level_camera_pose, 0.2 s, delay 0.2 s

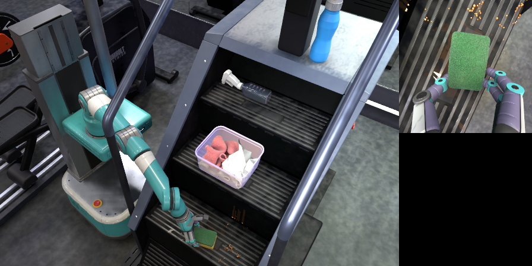R -15 1229 597, 37 92 -11, -14 -6 -99, 52, tips 0 -31 123, 10 41 123, -10 30 123. Camera 1252, 0 74 67, 100 0 0
R496807399537592489486494401052t500500500i500500500m500500500

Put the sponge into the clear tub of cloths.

R503808389550583473465491407049t500502500m500498500
